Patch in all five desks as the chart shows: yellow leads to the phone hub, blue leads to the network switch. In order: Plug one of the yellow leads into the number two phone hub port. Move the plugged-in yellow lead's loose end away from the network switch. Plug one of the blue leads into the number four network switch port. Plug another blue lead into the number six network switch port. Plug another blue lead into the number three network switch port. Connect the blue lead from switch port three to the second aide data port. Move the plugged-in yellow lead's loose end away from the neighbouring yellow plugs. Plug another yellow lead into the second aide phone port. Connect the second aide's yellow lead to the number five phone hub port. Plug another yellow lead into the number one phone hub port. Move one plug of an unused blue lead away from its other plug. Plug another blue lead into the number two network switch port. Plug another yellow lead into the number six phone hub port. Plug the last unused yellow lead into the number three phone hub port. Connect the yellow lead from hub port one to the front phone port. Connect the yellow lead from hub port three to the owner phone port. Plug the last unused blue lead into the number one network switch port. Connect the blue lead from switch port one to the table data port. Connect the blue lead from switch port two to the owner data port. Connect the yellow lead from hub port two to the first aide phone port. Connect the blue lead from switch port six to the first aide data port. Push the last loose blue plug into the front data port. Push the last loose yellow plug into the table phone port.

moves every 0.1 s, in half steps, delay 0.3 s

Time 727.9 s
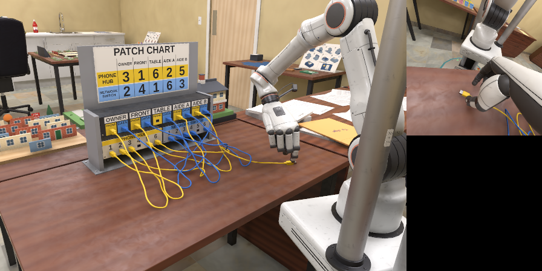C520 R582612512520598503517500401021t522537677i522597678m509562605r486557594l469555585e594495463

R504508499t500501500i500499500r500500498
R504510501502500500500m500500501r500500499l501500500
R504508499m500500499l500500499
R504508499i499500500m500500501r500500501l500500501
R502508500t500501500i500499500
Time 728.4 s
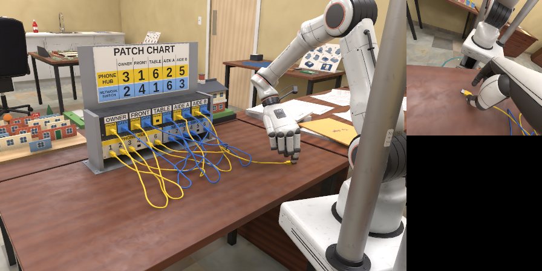C520 R583615513520598505518501402017t522540677i522594678m509562605r486557593l470555584e594496463

R500508498i499499500
R500508498
R502508499t499500500
R502508500i500499500
R500506498
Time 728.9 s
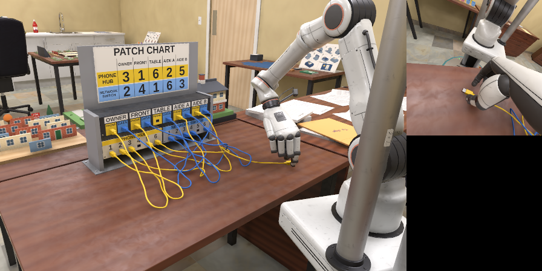C520 R583617512520598505518501402016t522541677i522594678m509562605r486557594l470555585e593496464

R500506498
R502498499
R502498500
hold
hold
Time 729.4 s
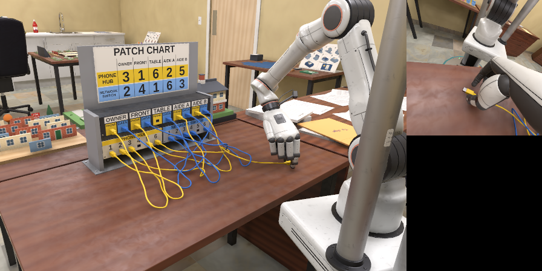C520 R583619513520598505518501402015t521541677i522593678m509562605r486557594l470555585e593497465

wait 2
R500502498498500500500t500502500i499498500
R500506498t500505500i500494500
hold
Rt500506500i501493500
Rt500506500i501493500
Rt500506500i501493500
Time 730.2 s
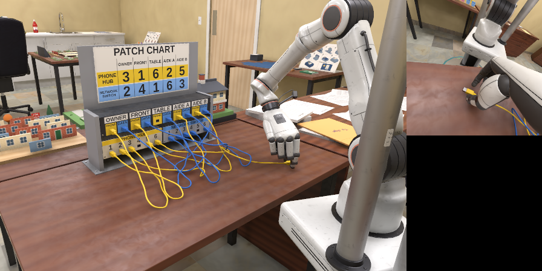C520 R583619513520598504518500402013t521542677i522591679m509562605r486557594l470555585e593497466

R502508499498502500500t500507499i501493499
R503510497498506500500t500508499i501493499
R503514497t499508499i500494500
R503516495t500505499i500498500
Rt500509497i501493497m500500498r500501498l500500498
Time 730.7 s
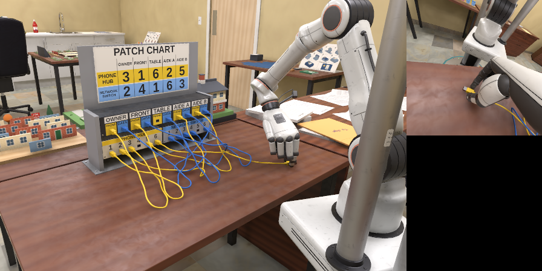C520 R583619513520598504517501401004t522546677i523581678m509562605r486557594l470555585e593497466

Rt501514495i502489495m500499495r500500496l501500496
Rt501517495i502487495r500500496l501501496
Rm500500495r500500496l501501496
R505512495t501520494i502484494m500500495r500500496l501501496
R505502495t503532488i505473488r500500496
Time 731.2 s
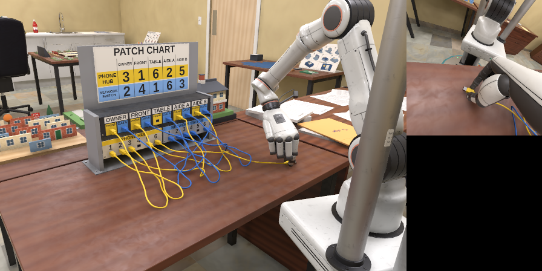C520 R582619513520598505515502401001t522548677i523578678m509561601r486557590l470556581e593497466

R503492495t504541483i507465482m500500496r500501496l500501497
R503478497496500499500i507464482m500500496r499501496l500501497
R502468499t504533487i506470486m500500496r499501496l500501497
R500478498t503526491i504477490m500500496r499501496l500501497
Rt502518495i503484494m500500496r500501496l500501497
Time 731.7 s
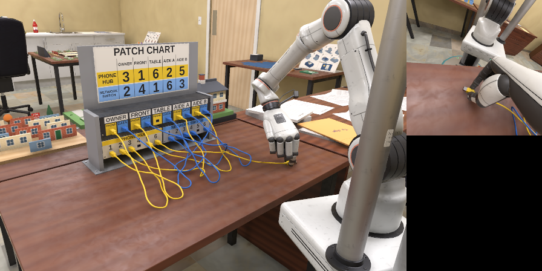C520 R583618513520598504515501401000t521549676i523578678m509562596r486558585l470557577e594497465

Rm500501496r500502497
Rl500501499
Rm500502498r499502499
Rr499502499
hold
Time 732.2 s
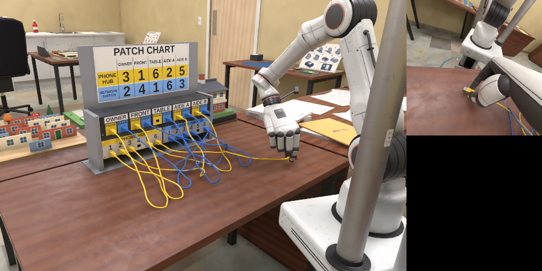C520 R583614513520598503515500401000t521549677i524579678m509562590r486559580l469559572e594496464

R502500500
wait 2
Rt503519494r500501500
hold
R499490498
R496474499
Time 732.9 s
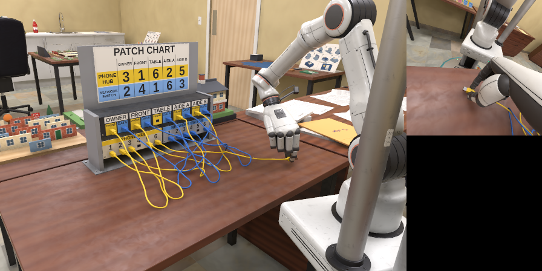C520 R583614513520598503515500401001t521549677i524579678m509564588r485561579l469559572e594496464

R483458502500494500500
R464446505500484500500
R444438509500472500500t504523492i503479491m500500501
R429434511500460500500t504527491i504476490
R426440508500456498500t505531489i505472488
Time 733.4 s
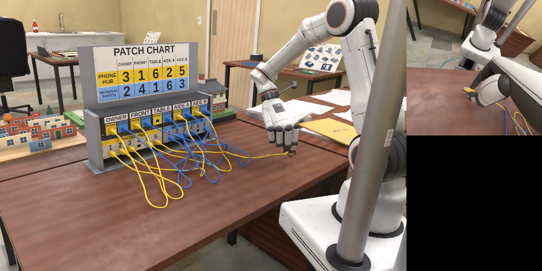C520 R579606513520598504521500402001t521549677i524579678m509564588r486561579l469559572e593495461

R428448507500454498500t505534486i506468485
R431456505499454498500t505537484i506465482
R434462502498454500500t505539483i507463481
R435464503500454500500
R436466501502454500500
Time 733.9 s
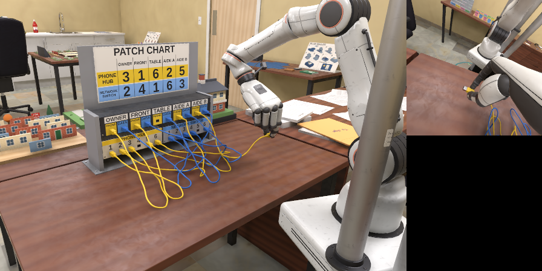C520 R557590516516598512561499421000t522550676i523579678m509564589r486561579l469559572e585495457

R436470501502454500500
R438472499500454500500
R441474498500454500500
R439476495502454500500
R438478493502454500500
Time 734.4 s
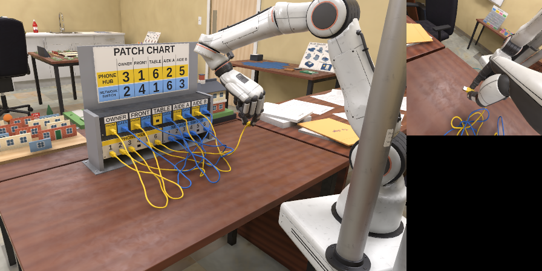C520 R539581517509598517589499455000t522551676i524579678m509564589r486561579l469559572e578496453

R438480491500454500500
R436482490500454500500
R435484486501454502500
R434488484501454502500t506538484
R433492479501454502500
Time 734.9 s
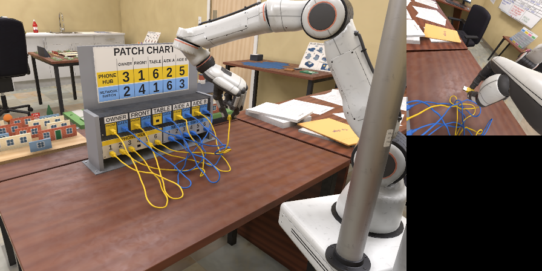C520 R521576515502598519600499498000t522551676i524579678m509564589r486561579l469559572e574496447

R428496476500454502500t506535485i506465483m500500499
R422496474500454502500t506536485
R418498472501454502500t506538483i506463481
R410500465501454502500t506538484
R413508468499460504500
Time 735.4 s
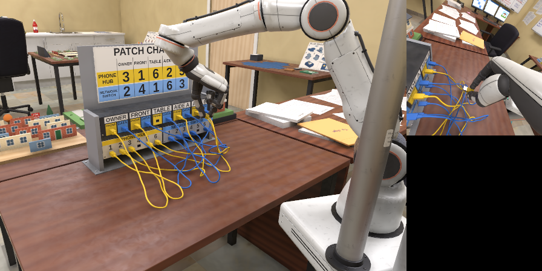C520 R502575510494598518593499536000t522550677i523579678m509564589r486561579l469559572e570497442

R428518484499472504500
R452522501499484504500
R473522510
R491516512
Rt506535485i506465483
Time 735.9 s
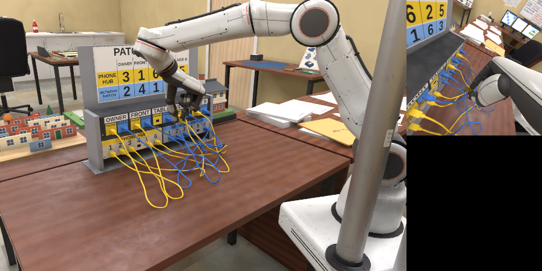C520 R480579505489598515577499564000t522550677i524579678m509564588r486561579l469559572e563501440

Rt505528489i504472487m500501499r500501499l500501499
R502498499t504521493i503479491m500501498r500501498l500501498
Rt504517495i503483494m500500499l500500499
Rr499500500
Rm500499501l501499501
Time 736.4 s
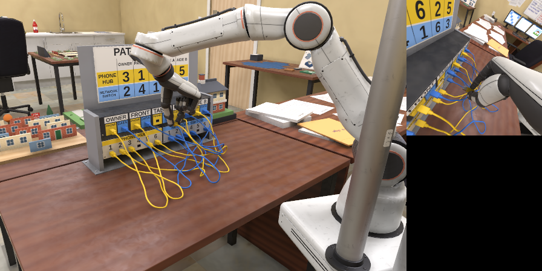C520 R479581506488598515577500563001t522550677i523579678m509565588r486562578l468560571e562502440

hold
hold
hold
R490506514502502500500
R478512530503504503500t502515495i502485494m500500501
R470520540503506505500t502514496i502487495l501500501
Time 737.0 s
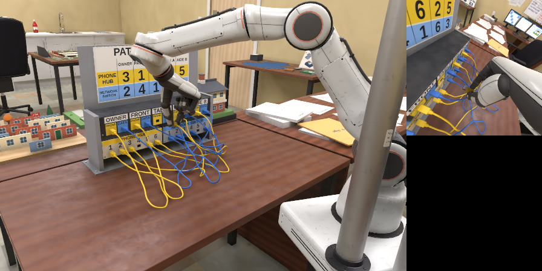C520 R479581506488598515577500563001t523549677i523579678m509564588r485562579l468559571e562502440

R467518541504506507500t502516495i503485494
R470514538t502518495i503483494
R475506533503502505500t502519494i503481493
R484500523t502521493i503479492
R490498514t502523492i504477491
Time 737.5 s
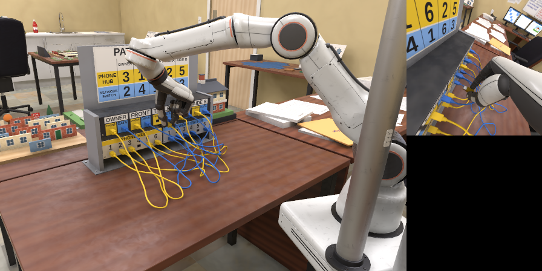C520 R472585515486597518580501560001t523549677i523579678m510564589r485562579l468559572e553510446

Rt502521493i504479492
Rt501513496i502487495l501500500
R502498499t501510497i501489496
hold
hold
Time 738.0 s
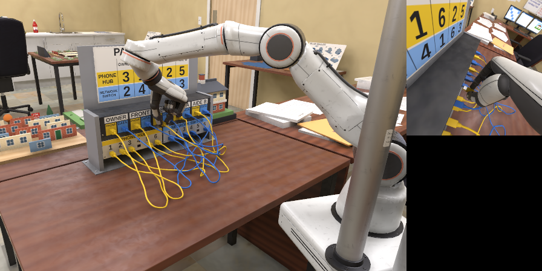C520 R468586520484597519580501559001t523549677i524579678m510564589r485562579l468560572e550513448

R500496500500496500500i501490497
R500494502500492500500
R499494504
R499496506
R497498505
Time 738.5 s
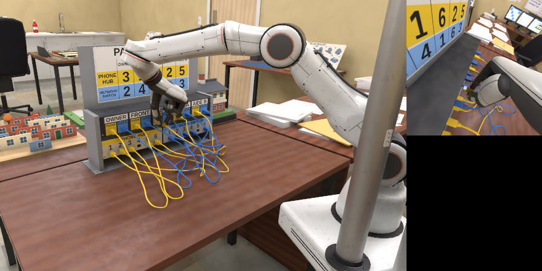C520 R468586520484597519579501561002t523549677i523580678m510564589r485562579l468560572e551512447

R497498503
R500498502
R501496502
hold
hold
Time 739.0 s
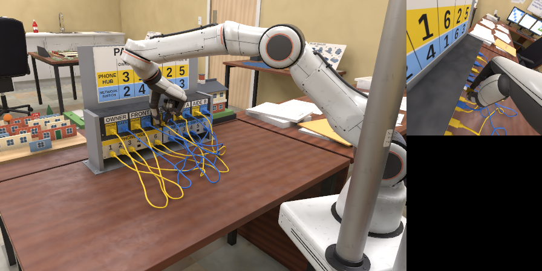C520 R466586522484597518578501562002t523549677i523580678m510564589r485562579l468560572e550514448

R500498500
hold
Rt502514496i503485494r500499501
R500498502500504500500t502520494i504479492m500500501l501500501
R497498503500508500500t503524492i505476490
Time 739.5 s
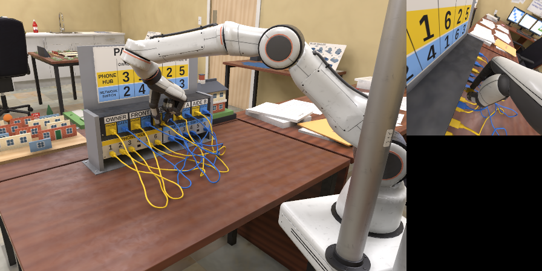C520 R466586522484597519578501562002t522549677i523580678m510564589r485562579l468560572e550514448

R497498505502508500500t503527491i504473489
R496498507t504529489i504470486r500500499
R498498501507502506500m500500499
R503500497510502511500t507529490
R501500496508500508500t507528490i505471487
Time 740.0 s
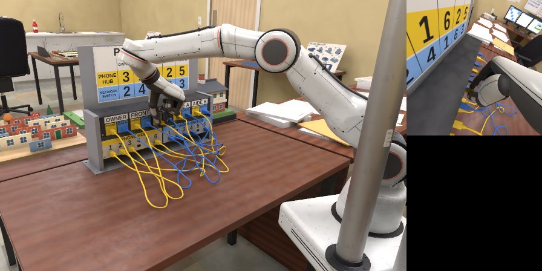C520 R466585523485597520581501558000t520550677i523579678m510564590r485561580l469559573e547517449

hold
R500498500
hold
hold
R500498502500502500500
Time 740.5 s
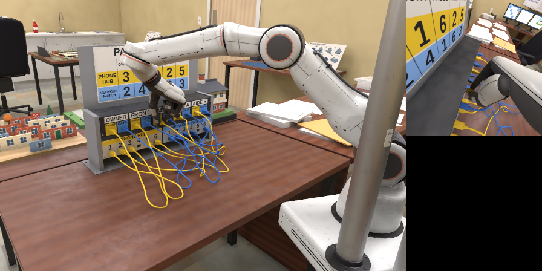C520 R466585523480595525581502558000t520550677i523579678m510564589r485561580l469559573e550514448

R498498501500504500500
hold
hold
hold
R501498502496502507500
R501498502493502511500
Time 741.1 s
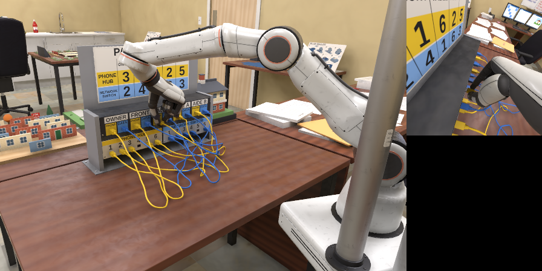C520 R465585523481595525583502556000t520550676i523579678m510564589r485561580l469559573e549515448

R501498504
R499498504499500504500t508529489
R497498503500500502500
R500498502
hold
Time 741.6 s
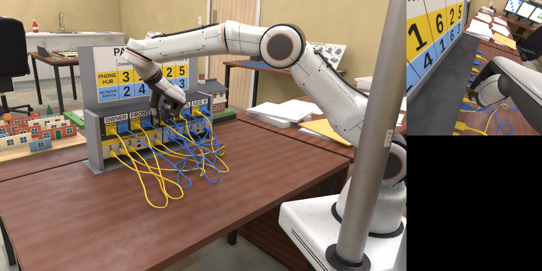C520 R465585523477595522583507555000t519550676i523579678m510564589r485561580l469559573e551513449

hold
R496498499508502494500
R495498497514504485500
R494500499511502488500
R497500503
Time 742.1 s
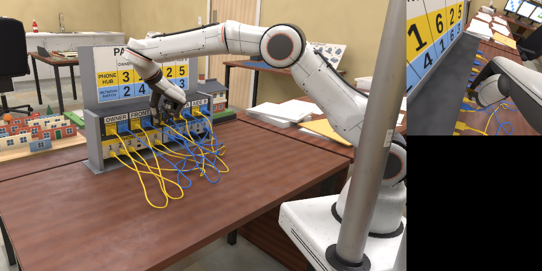C520 R465585523479595524583505555000t520550676i523579678m510564589r485561580l469559573e549514448

Rt509528490
hold
hold
R501500502t504515496i502485495
R502502500t499500500i500499500l500500501
Rt500499500i500501500l500500501
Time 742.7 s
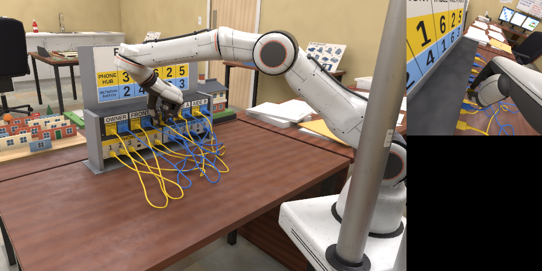C520 R465585523484595528584498554000t520550676i523579678m510564589r485561580l469559573e546517448

R502504499t500499500i500501500l501500500
R507504496498496500500t501498499i500502499l501500500
R511504490498492501500t501498499i500502499
R513502489500490502500t501495500i499507500m500498506r500498505l501498503
R514502487500490502500m500499506l500499505
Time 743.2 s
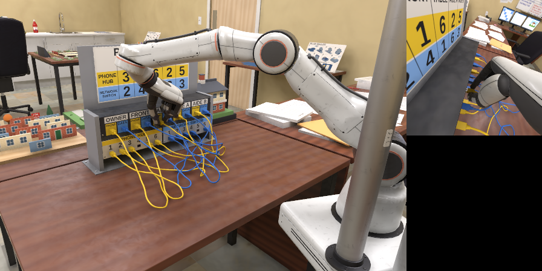C520 R465586523484595528584498555004t520548677i523581678m510564589r485561579l468559573e547516448

R512502486498490501500t501498501m499498511r501496506l501499506
R511500488498492501500t501501500m499500507r500498507l501499503
R508500494r500500506l502497505
R504498499500498500500t500501500m500500503r500500506l501498504
Rm500500503r500500503l501498504
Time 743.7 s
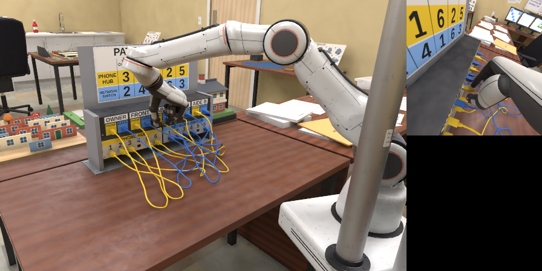C520 R468588520481595525578500562011t521543677i522589678m509562597r486557586l469558578e553509445

Rm500500503r500500503l500500503
Rm500500503
Rm500500503
hold
R504496499
hold
